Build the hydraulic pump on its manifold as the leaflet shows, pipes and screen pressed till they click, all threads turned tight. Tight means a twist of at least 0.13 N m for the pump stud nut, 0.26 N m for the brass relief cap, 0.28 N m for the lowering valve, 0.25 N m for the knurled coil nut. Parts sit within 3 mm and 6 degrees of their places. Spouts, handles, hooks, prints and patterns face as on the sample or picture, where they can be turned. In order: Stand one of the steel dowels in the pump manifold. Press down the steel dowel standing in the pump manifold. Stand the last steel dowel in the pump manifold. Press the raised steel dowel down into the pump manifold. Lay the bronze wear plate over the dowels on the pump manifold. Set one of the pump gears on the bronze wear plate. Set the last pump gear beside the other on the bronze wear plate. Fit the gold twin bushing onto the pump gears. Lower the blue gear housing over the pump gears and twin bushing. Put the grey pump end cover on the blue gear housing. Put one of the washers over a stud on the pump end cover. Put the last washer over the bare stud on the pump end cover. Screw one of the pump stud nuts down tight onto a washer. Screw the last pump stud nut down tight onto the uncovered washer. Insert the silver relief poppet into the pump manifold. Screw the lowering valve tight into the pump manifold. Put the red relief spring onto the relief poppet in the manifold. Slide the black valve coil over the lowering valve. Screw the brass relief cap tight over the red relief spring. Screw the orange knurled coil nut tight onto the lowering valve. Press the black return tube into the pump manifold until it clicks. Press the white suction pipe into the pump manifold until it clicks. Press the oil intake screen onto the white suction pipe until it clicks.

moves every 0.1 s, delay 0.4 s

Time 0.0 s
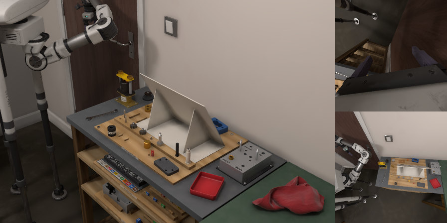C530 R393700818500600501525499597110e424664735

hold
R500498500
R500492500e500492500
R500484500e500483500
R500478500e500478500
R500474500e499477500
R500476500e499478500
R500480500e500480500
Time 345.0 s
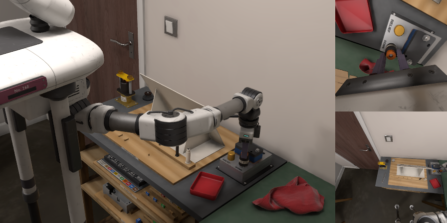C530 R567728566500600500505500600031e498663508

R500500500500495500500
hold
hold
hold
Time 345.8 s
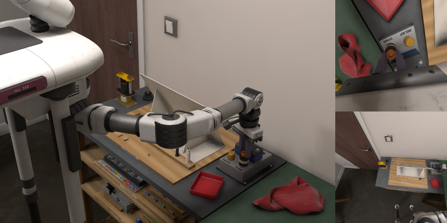C530 R567728566500600500450500586023e498664508

R500500500500537500500
R500500500500549500500
R500500500500554500500
R500500500500555500500
R500500500500555500500
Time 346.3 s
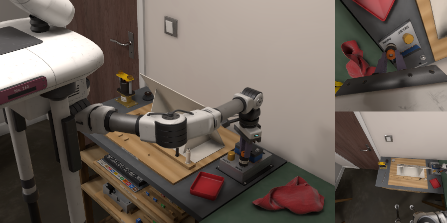C530 R567728566500600500480500598023e498663508

R500500500500555500500
R500500501500555500500
R500500501500555500500
R500500501500556500500
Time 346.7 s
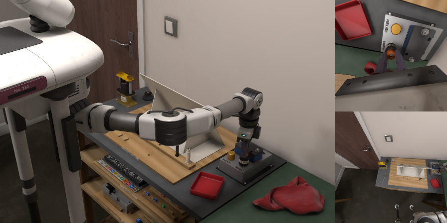C530 R567728566500600500558500581023e498661508

R500500501500556500500
R500500501501555500500
R500500501501555500500
R500500501500555500500
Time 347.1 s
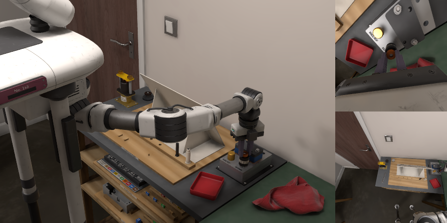C530 R567728566500600500599500511023e497659509

R500500501500555500500
R500500500501555500500
R501501500501555500500
R501501500500555500500
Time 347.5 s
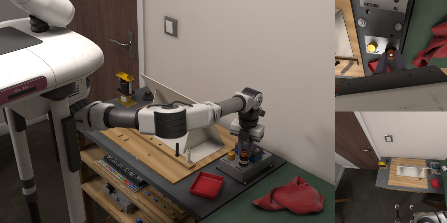C530 R567728566500600500575499434023e497656510

R501501500500556500500
R500501500501556500500
R500501500500555500500
R500501500500555500500
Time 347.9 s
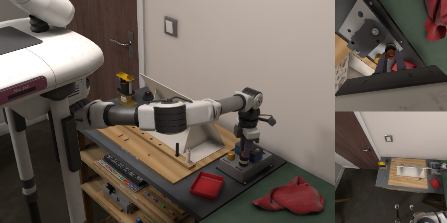C530 R567728566500600500502500400023e497653511

R500501500500555500500
R500501500500555500500
R500501500500555500500
R500501499500556500500
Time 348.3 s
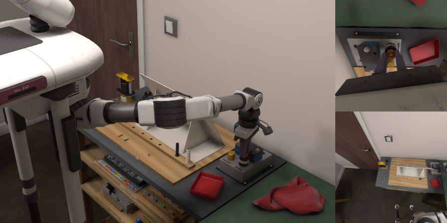C530 R567728566500600500427500432023e497650512

R500501499500554500500
R500501499500542501500
R500501500500529501510
R500501500500515500509
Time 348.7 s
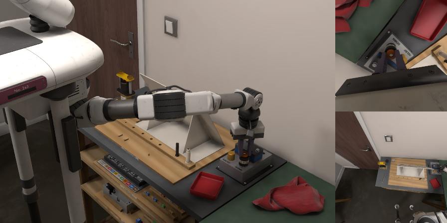C530 R567728567501600500400501509023e496645514

hold
hold
R500500500500497500500
R500499500500489500500
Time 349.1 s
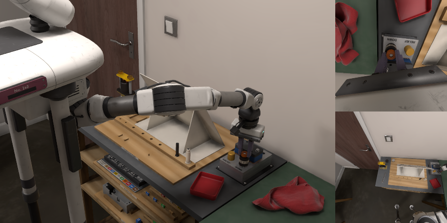C530 R567728567501600500415501552023e496643516

R500500500500479500500
R500500500500464500500
R500500500500451500500
R500500500500446500500
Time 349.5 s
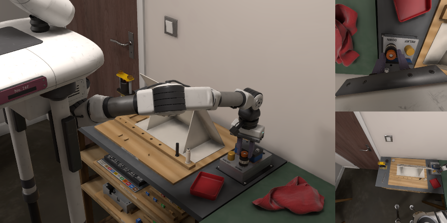C530 R567728566500600500411500546032e496643516

R500500500500445500500
R500500500500445500500
R500500500500445500500
R500500500500445500500
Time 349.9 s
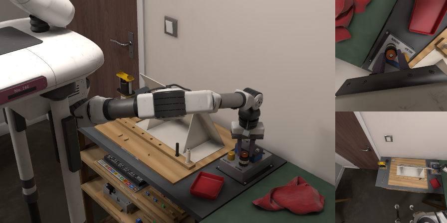C530 R567728566500600500402500482032e497647514

R500500500500445500500
R500500500500445500500
R500500500500445500500
R500500500501445500500
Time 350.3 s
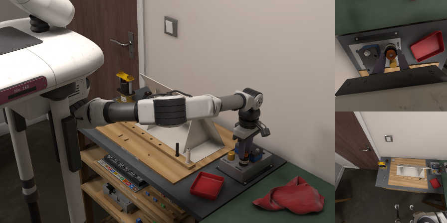C530 R567728566500600500447500415032e497651512

R500500500501445500500
R500500500500445500500
R500500500500445499500
R500500500500445499500
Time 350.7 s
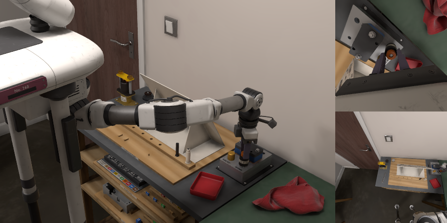C530 R567728566500600500527500404032e497654510

R500500500500445500500
R500500500500444500500
R501500501500444500500
R500500500500445500500
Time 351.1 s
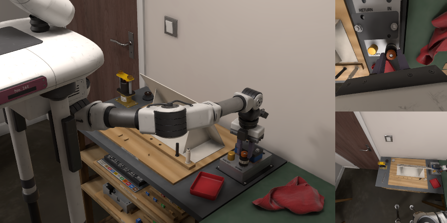C530 R567728566501600500589499455032e497657509

R500500500500445500500
R500500500500445500500
R500500500500445500500
R500500500500445500500
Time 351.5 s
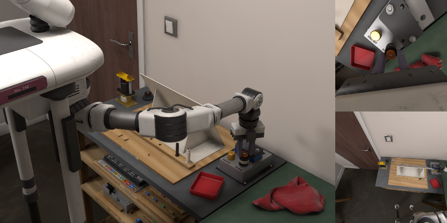C530 R567728566500600500593500537032e498660509

R500500500500445500500
R500500500500445500500
R500500500500447500500
R500500500500458500500
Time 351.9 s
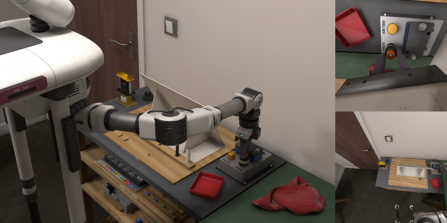C530 R567728566500600500535500594032e498662508

R500500500500472500468
R500500500500485500500
hold
hold
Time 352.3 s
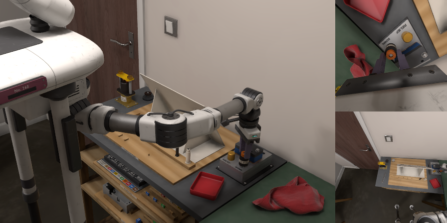C530 R567728566500600500462500592032e498664508

hold
hold
hold
R500500500500512500500
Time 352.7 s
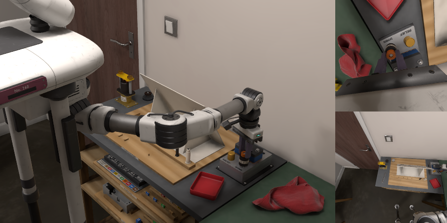C530 R567728566500600500450500587024e498664508

R500500500500526500500
R500500500500539500500
R500500500500550500500
R500500500500554500500
R500500500500555500500
R500500500500555500500
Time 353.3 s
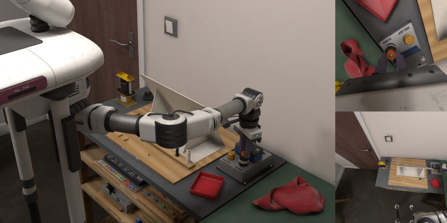C530 R567728566500600500475500597024e498663508

R500500500500555500500
R500500500500555500500
R500500500500555500500
R500500501500556501500
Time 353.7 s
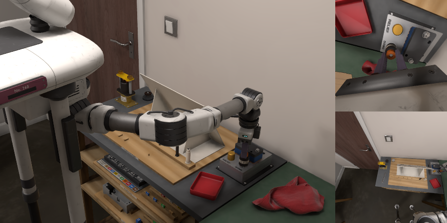C530 R567728566500600500553499585024e498661508

R500500501500556501500
R500500500500555500500
R500500500500555500500
R500501500500555501500
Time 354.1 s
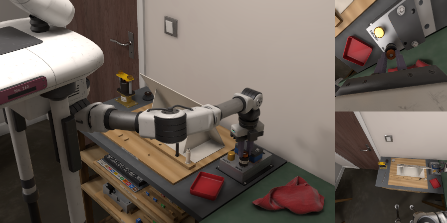C530 R567728566501600500598499518024e497659509

R500501501500555501500
R500501500500555500500
R500501500500555500500
R500501500500555500500
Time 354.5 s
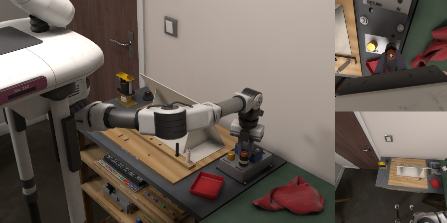C530 R567728566501600500579500439024e497656510

R500501500500556500500
R500501500501556500500
R500501500501555500500
R500501500500555500500
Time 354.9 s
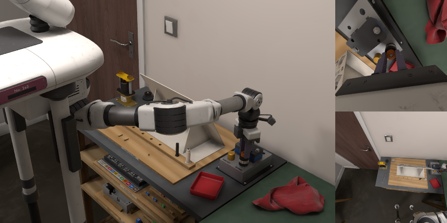C530 R567728566500600500509500400024e497653511

R500501500500555500500
R500501500500555500500
R500501500500553500500
R500501500500544500500e500496502
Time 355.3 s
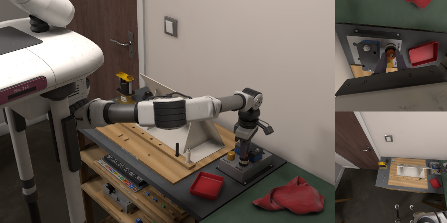C530 R567728566500600500432500427024e497649512

R500501500500534500500
R500501500500528500500
R500501500500525500500
R500501500500523500500
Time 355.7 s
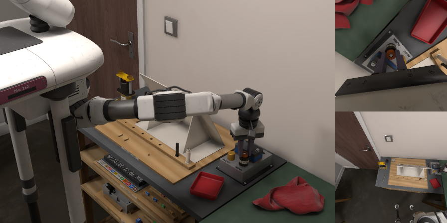C530 R567728566500600500400500498024e497646514

R500501500500521500510
R500501500500513500507
hold
hold
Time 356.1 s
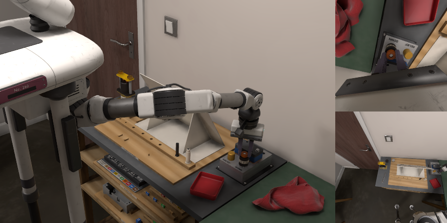C530 R567728566500600500408500539024e497644515

R500501500500497500500
R500500500500488500500
R500499500500478500500
R500499500500463500500
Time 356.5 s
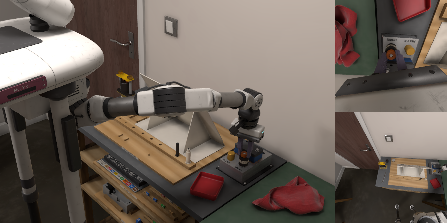C530 R567728566500600500415500553031e497644516

R500500500500451500500
R500501500501446500500
R500500500501447500500
R500500499500458500500
